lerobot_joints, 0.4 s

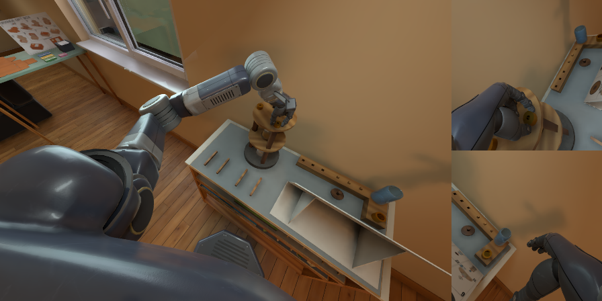R joints 86 57 -37 83 61 -95 -30, 392 -572 301, 0 0 -100, 100 0 0, 96, tips 15 -12 123, 21 106 124, 4 106 125, -13 107 122, -28 104 102. L joints 23 77 -67 87 65 -76 15, 546 7 326, 0 0 -100, -74 67 0, 5, tips 3 -32 125, 26 -60 126, 7 -44 69, -10 -42 62, -21 -41 56. Torso joints 653. Base. Head 23 55. Camera 99 27 723, 53 23 -82, 39 -92 0
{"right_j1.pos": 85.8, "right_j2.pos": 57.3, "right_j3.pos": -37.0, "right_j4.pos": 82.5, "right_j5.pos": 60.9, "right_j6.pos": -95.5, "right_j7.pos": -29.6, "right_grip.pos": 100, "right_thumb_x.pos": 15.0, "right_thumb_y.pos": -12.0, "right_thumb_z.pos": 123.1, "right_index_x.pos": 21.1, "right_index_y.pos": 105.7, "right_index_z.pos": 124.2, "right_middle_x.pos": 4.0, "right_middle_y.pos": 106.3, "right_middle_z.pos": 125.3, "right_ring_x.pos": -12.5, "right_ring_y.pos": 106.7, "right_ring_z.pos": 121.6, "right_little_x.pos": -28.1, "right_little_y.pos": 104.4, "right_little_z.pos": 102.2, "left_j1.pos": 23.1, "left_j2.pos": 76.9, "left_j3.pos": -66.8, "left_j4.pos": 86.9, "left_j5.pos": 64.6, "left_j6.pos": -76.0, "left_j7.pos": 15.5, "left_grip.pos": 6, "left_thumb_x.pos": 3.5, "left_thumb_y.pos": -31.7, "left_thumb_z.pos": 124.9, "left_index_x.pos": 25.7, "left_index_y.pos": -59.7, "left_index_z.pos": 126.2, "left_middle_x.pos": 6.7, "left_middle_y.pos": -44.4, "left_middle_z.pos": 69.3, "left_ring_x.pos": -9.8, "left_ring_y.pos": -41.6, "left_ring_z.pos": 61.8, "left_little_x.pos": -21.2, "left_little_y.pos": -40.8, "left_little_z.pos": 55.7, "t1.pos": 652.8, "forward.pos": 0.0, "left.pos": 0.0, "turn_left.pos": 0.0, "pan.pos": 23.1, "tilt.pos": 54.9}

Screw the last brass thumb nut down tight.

{"right_j1.pos": 85.8, "right_j2.pos": 57.3, "right_j3.pos": -36.9, "right_j4.pos": 82.5, "right_j5.pos": 60.9, "right_j6.pos": -95.5, "right_j7.pos": -29.6, "right_grip.pos": 100, "right_thumb_x.pos": 14.9, "right_thumb_y.pos": -12.0, "right_thumb_z.pos": 123.1, "right_index_x.pos": 21.1, "right_index_y.pos": 105.6, "right_index_z.pos": 124.3, "right_middle_x.pos": 3.9, "right_middle_y.pos": 106.3, "right_middle_z.pos": 125.3, "right_ring_x.pos": -12.6, "right_ring_y.pos": 106.7, "right_ring_z.pos": 121.6, "right_little_x.pos": -28.2, "right_little_y.pos": 104.3, "right_little_z.pos": 102.2, "left_j1.pos": 23.1, "left_j2.pos": 76.8, "left_j3.pos": -66.9, "left_j4.pos": 86.9, "left_j5.pos": 64.6, "left_j6.pos": -75.9, "left_j7.pos": 15.4, "left_grip.pos": 6, "left_thumb_x.pos": -2.2, "left_thumb_y.pos": -31.1, "left_thumb_z.pos": 124.4, "left_index_x.pos": 30.9, "left_index_y.pos": -61.0, "left_index_z.pos": 125.9, "left_middle_x.pos": 6.6, "left_middle_y.pos": -44.5, "left_middle_z.pos": 68.7, "left_ring_x.pos": -10.0, "left_ring_y.pos": -41.5, "left_ring_z.pos": 61.0, "left_little_x.pos": -20.8, "left_little_y.pos": -40.8, "left_little_z.pos": 55.7, "t1.pos": 652.7, "forward.pos": -0.1, "left.pos": -0.1, "turn_left.pos": 0.0, "pan.pos": 23.1, "tilt.pos": 54.9}
